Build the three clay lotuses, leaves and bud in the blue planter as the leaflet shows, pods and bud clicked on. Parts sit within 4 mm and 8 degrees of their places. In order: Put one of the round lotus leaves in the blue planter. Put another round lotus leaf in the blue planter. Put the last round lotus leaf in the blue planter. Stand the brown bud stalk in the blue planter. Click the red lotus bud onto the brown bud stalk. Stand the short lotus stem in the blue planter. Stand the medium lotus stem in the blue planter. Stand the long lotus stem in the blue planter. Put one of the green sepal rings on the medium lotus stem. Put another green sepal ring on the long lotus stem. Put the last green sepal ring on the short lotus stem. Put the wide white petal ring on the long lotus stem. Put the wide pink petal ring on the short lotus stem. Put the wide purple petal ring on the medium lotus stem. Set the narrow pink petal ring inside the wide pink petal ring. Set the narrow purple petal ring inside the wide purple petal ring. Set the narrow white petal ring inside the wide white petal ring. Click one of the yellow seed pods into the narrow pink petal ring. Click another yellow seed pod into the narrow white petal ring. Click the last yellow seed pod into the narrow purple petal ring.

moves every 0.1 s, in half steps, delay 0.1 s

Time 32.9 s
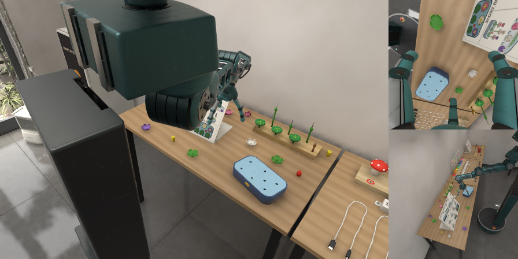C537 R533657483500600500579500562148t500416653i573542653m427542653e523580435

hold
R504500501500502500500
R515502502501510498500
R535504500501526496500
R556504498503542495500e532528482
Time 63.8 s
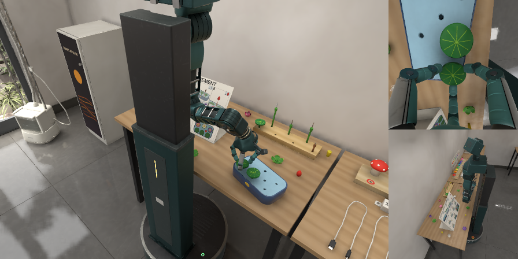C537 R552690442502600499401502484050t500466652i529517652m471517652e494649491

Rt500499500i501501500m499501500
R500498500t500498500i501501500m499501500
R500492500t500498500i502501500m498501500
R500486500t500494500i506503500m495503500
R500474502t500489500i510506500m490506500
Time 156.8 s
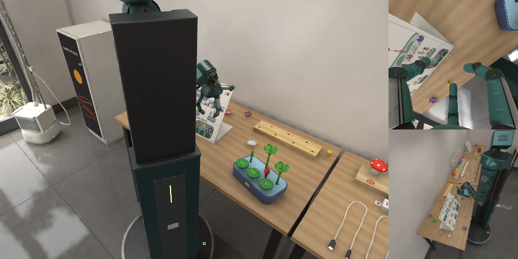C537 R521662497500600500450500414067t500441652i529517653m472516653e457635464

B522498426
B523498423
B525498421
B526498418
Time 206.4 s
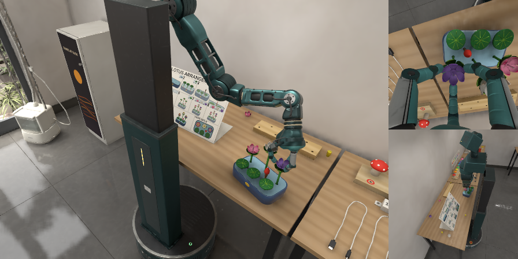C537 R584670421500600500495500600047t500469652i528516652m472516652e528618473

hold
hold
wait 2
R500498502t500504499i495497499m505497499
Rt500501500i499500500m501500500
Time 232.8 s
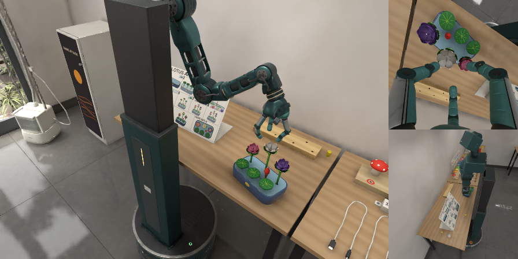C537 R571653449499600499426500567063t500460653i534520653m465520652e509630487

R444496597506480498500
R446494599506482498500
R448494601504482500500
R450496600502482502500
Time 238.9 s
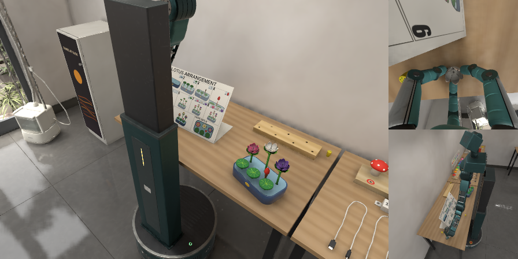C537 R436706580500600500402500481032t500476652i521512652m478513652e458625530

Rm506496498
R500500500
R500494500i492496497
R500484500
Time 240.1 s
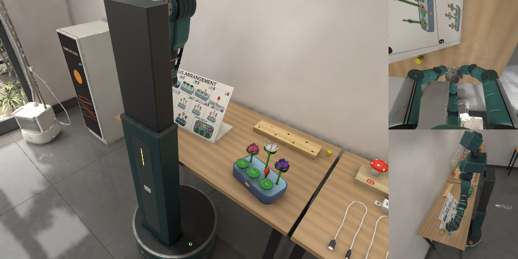C537 R439681570500600505410503456031t500476652i521512652m479512652e472633512

R584456445498476496500
R594464448496484496500
R598468450494490497500
R598470450492494497500
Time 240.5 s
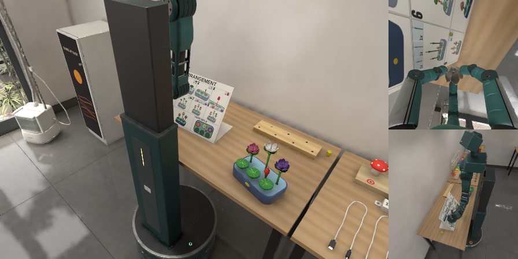C537 R457672559502600504418504443031t500477652i521512652m479512652e486635499

R598470452492500497500t500508497i490495496m508495497
R596470452492504495500
R596468450489508493500i490495496
R596468450487514493500i490495496
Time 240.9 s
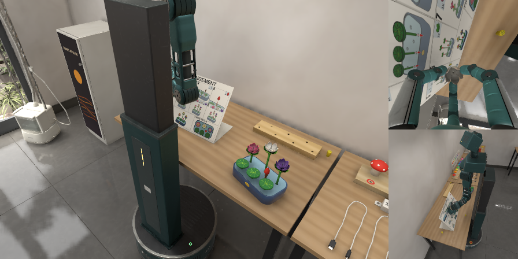C537 R478665548504600498418502443031t500477652i521512652m478512652e493633485

R596468452487520491500i490495496
R595470454485526489500i490495496
R593474456483530489500
R589478459481534492500
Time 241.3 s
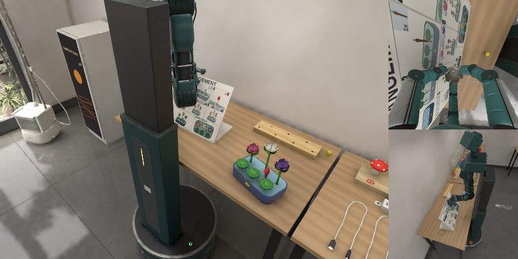C537 R499658537507599487410501456031t500477652i521512652m478512652e487632480

R585482457482536495500
R585486455484536497500
R586490445488536501500t500507497i490496496m507495497
R587496437494534502500
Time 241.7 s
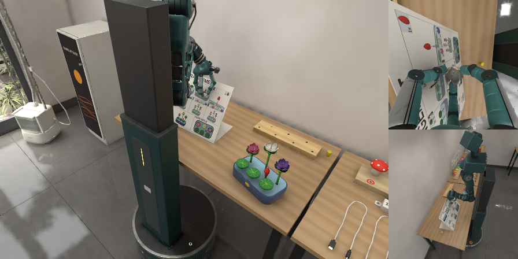C537 R517655527503596474402498481031t500477652i521512652m478512652e479633486

R582502427502532502500
R576508424508530501500t500509496i489495495m509495496
R568510422516528499500i489495495
R562510425521528492500i489495495
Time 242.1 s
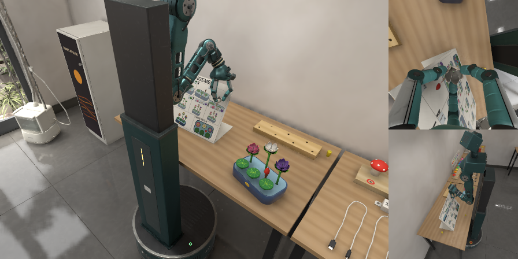C537 R533655511494597478400495504031t500477652i521512652m479512652e473633493

R554508427523528488500i489495495
R550506430523528484500i489495496
R552500421517530485500i489495496
R553496413513534487500i489495496
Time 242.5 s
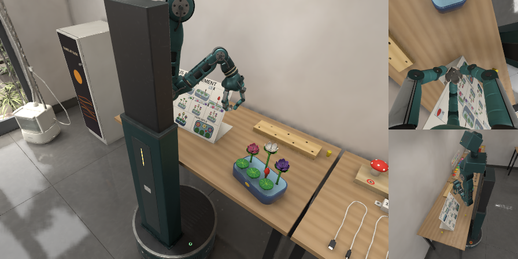C537 R544657496499600495403500524031t500477652i521512652m479512652e473634500

R555492407507536491500i488495495
R554490403502536498500i488495495
R556486401498534504500i488495495
R560482401497536506500i488495495
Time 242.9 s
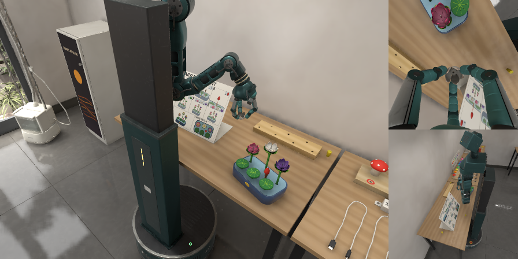C537 R555655476502600500413502548031t500477652i521512652m479512652e489634499

R560478403497536506500i488495495
R560476405498536504500i488495495
R557478407500536502500i488495495
R553484411500534498500i488495495
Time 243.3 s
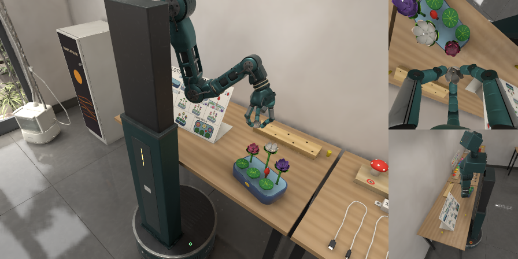C537 R568650455498600500428498570031t500477652i521512652m479512652e510630488

R544494424500530496500i488495495
R533504439498522496500i488495495
R519512462498514498500i488495495
R509516483i488495495
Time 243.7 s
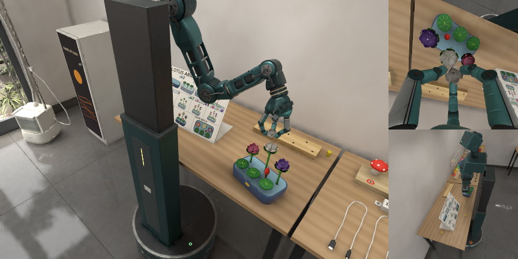C537 R577650440499600500443499582031t500477652i521512652m479512652e518626482

R504512496498502498500t500507497i490496496m507496497
Rt500506498i492497497m506497498
R500502502500500498500i492497497
Ri492497497
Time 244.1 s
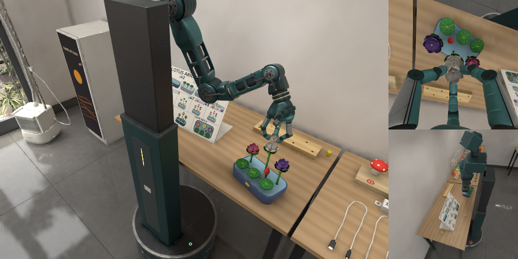C537 R577652439500600500445500583032t500476652i521512652m478512652e517626482

Ri492498497
R500502500500500502500i492498497
R498506498498500504500i492498497
R498510498498502506500i492498497
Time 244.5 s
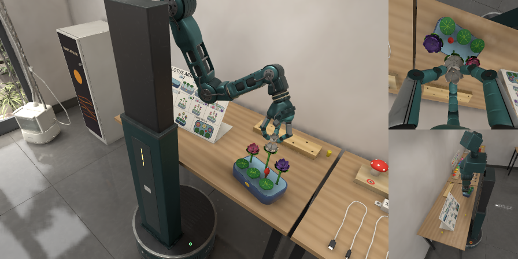C537 R577652439499600500445499583032t500476652i521512652m478513652e517626482

R498514498499504510500i492498497
R500516498499502508500i491498497
R502518498498502504500i491498497
R500520498i491498497
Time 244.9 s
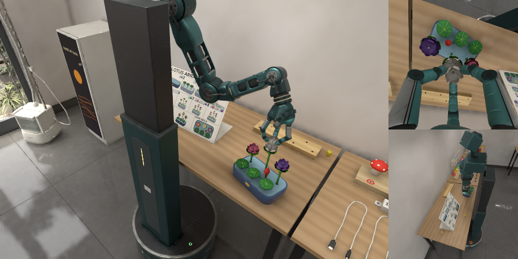C537 R577656438494600499446497584032t500476652i521512652m478513652e518626482

R498522500i492498497
R498520500i492498497
R500516500i491498497
R500510500i491498497
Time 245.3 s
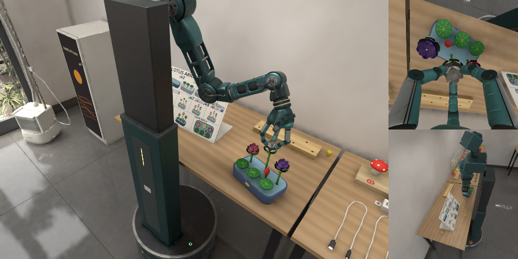C537 R577660438493600499447497585032t500476652i521512652m478513652e517626483

Ri491498497
Ri492498497
Ri492498497
Rt500505498i493498497
R500498500t500502499i497499499m502499499
Rt500499500i501500500m499500500
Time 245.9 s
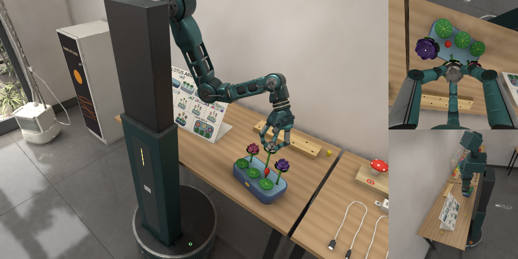C537 R577661438493600499447497585032t500476652i521512652m478513652e517626483

Rt500499500
R500498500t500498500i502501500m498501500
R500492500t500498500i502501500m498501500
R500486500t500496500i504502500m496502500
R500472502t500496500m498501500
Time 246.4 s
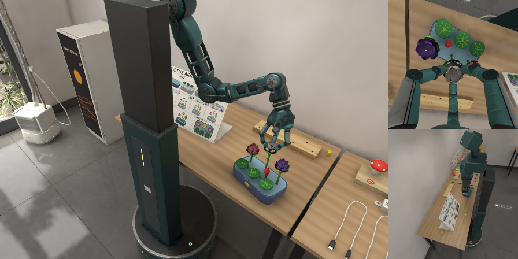C537 R577659438493600499447498585038t500473652i524514652m476514652e517626483

R498460506500498500500m498501500
R498456522500494498500
R498462544500492498500t500499500
R498476570502486496500
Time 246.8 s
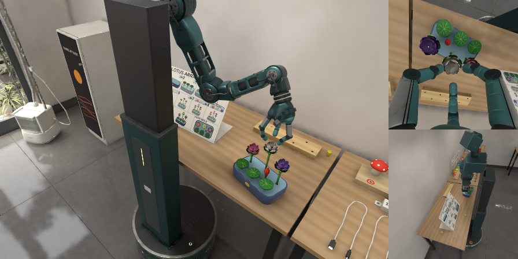C537 R577651441495600498445498583044t500470652i526515653m474515652e518626484

R496488593502482496500
R491496607502478496500
R489502611502476496500
R489506613502474496500
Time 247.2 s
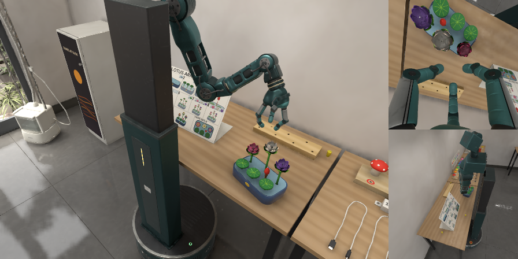C537 R575649462498600498433500575044t500469652i526515653m474515652e512630493

R491504613502474498500
R495502613502472500500
R499502612502472502500
R499502612502474504500
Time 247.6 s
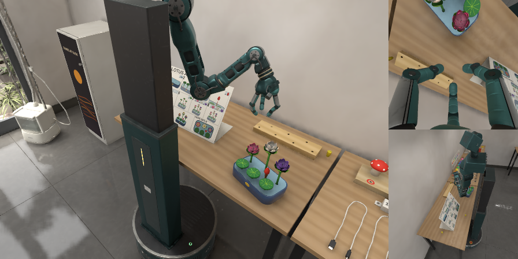C537 R574650486500600498420501560044t500469652i526515653m474515652e507632500

R497502615502474506500
R495502615502474506500
R491502613500476506500
R485506612500478504500
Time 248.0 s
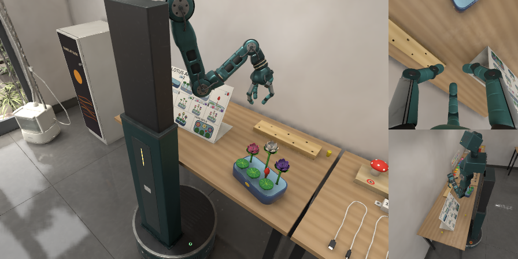C537 R573650510497600498410498543044t500469652i526515653m474515652e508631507

R477512610500478502500
R467516607502478502500
R458520602502480500500
R450526596502482500500
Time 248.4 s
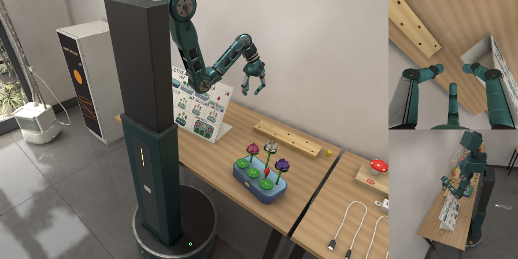C537 R567653534496600497404497528044t500469652i526515653m474515652e505631513

R443528591502484500500
R435528586502486498500
R426530580502486498500
R420530575502488500500
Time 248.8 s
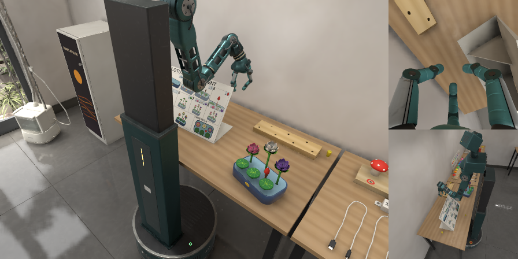C537 R554659553498600496401498517044t500469652i526515653m474515652e498632515

R415530569504490500500
R411530562504490500500
R408530558502490500500
R408532556502490500500
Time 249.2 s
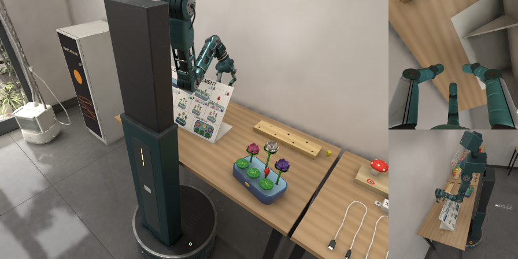C537 R536665568499600497400499508044t500469652i526515653m474515652e492633516

R408536556502490500500
R410540558500490500500
R415540561496488500500
R419542565494488500500
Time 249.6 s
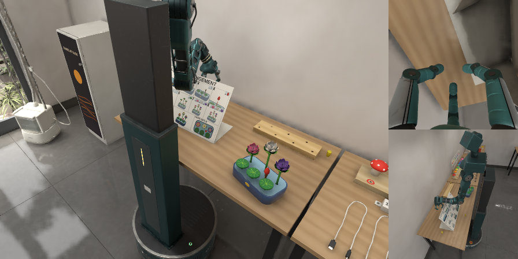C537 R516673580501600497400501501044t500469652i526515653m474515652e487632520

R421546569492486501500
R421546569492484501500
R419544569490484503500
R415540563488482503500
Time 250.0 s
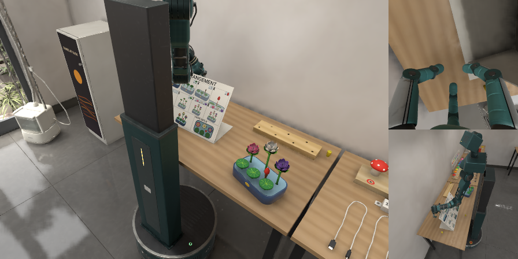C537 R499683594502599490401501490044t500469652i526515653m474515652e482627534

R410536556488478505500
R403530540492472505500
R396526523497468506500
R398520502504466506500
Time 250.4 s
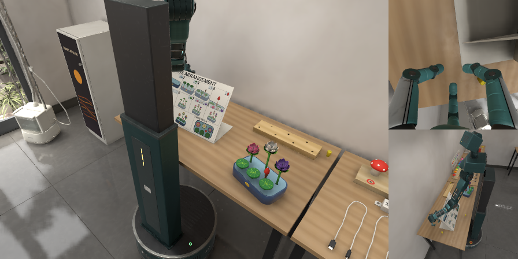C537 R479691605502598483404497472044t500469652i526515653m474515652e473620547

R405514488510466505500
R419510473514466505500
R433506467517468507500
R451508468517474507500
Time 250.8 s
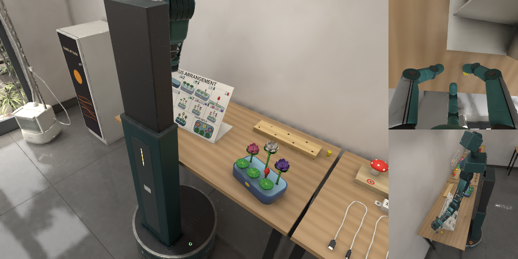C537 R459693601502600491414497448044t500469652i526515653m474515652e468625536

R466510473514480505500
R480514480508488503500
R489518489504494502500
R496512496
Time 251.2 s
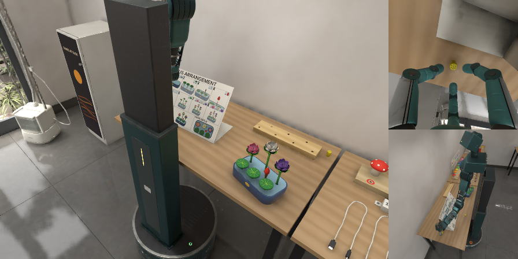C537 R453696597500600499422500438044t500469652i526515653m474515652e469628528

hold
R500500500
hold
Rt500502500i498499500m501500500
R502506500t500505500i495497500m504498500
R506512502
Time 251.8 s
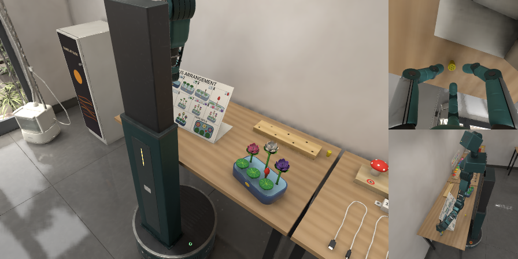C537 R452697596500600500422500437043t500470652i526515653m474515652e469628528

R508518501t500505500i495497500m504498500
R508524501t500505500i495497500m504498500
R506524502t500505500i495497500m504498500
R502518500t500505500i495497500m504498500
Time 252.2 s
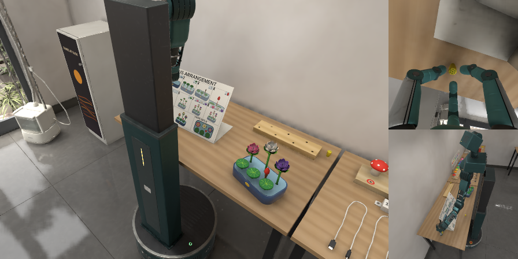C537 R454702597500600500422500437030t500477652i520511653m478512652e470628529

R500510500t500505500i495497500m504498500
Rt500505500i495497500m504498500
Rt500505500i495497500m504498500
Rt500505500i495497500m504498500
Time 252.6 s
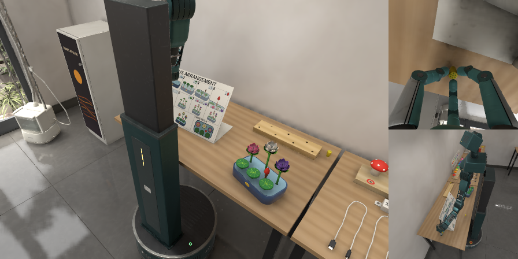C537 R454703597500600500422500437018t500483652i514508653m483510652e469628529

Rt500505500i495497499m504498500
Rt500507496i490494494m509495495
Rt500515491i480488486m519489488
Rt500522486i471484477m528484479
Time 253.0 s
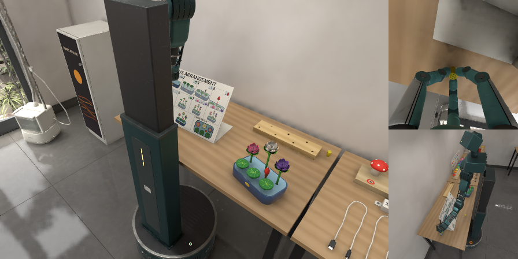C537 R454703597500600500422500437014t500485653i512507653m484509652e469628529

R500494500
R500486500i473485479
R502476504i474485480
R503468512498502502500
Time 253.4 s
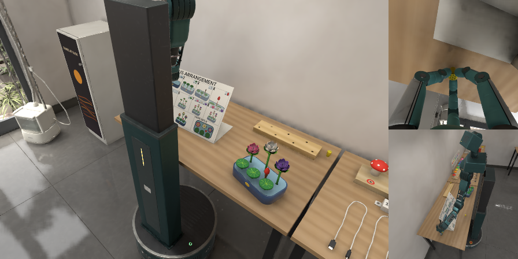C537 R454701597500600500422500437012t500487651i511506652m485509652e470628529

R510472527492506503500
R520484547488508503500
R539494563484514503500
R558500569482518505500
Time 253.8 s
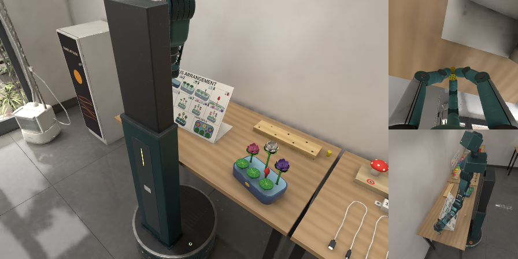C537 R457697604498600494419495441012t500487651i511506652m485509652e469623540

R577498556484526505500
R591494535488532503500
R595490508496534498500
R591488484502534494500
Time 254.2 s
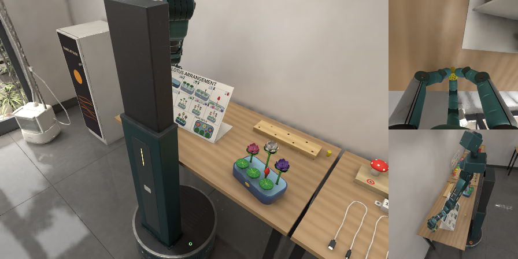C537 R474696614492598484409486460012t500487651i511506652m485509652e475614555

R585484461505536490500
R578478445509536487500
R573472432509534487500
R570466422509532489500
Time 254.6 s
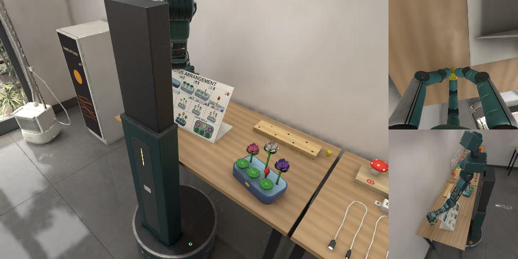C537 R492692605496599491401494485012t500487651i511506652m485509652e482624541

R572462420507530491500
R572462420505526494500
R576466424504524496500
R580468429502522498500
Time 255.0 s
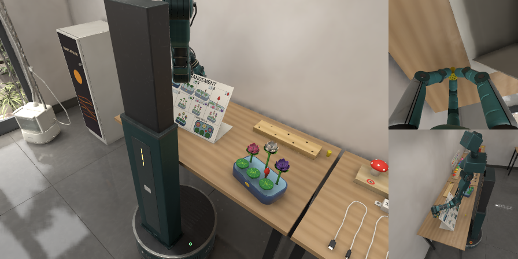C537 R507684589500600497400500506012t500487651i511506652m485509652e487631524

R587472433498520498500
R591476438496518500500
R591480440496518500500
R594482442496516500500i473486480
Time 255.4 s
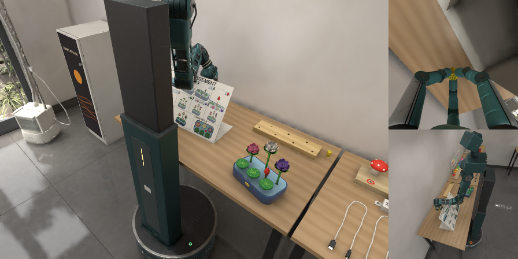C537 R526678575499600497402499521012t500487651i511506652m485509652e491632518

R593484440494516500500i473486480m527484480
R591484436494518502500i473486480
R587484431494522502500i473486480
R582482427496524502500i473486480
